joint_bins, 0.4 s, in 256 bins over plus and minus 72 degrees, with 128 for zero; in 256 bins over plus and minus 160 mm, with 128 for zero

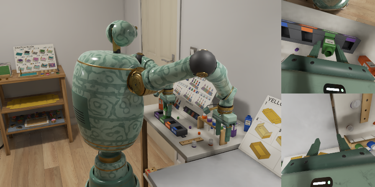R joints 5 117 -26 121 119 -60 53, 336 -470 105, 1 0 -100, 27 96 1, 56. L joints 97 6 -103 101 113 -92 109, 383 -39 64, -1 0 -100, 25 97 0, 46. Torso joints 298. Base. Camera -577 -1112 691, 55 77 -33, 81 -59 -3

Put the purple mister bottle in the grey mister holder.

111 123 151 118 133 118 127 129 134 129 130 130 135 126 129 107 128 128 128 128
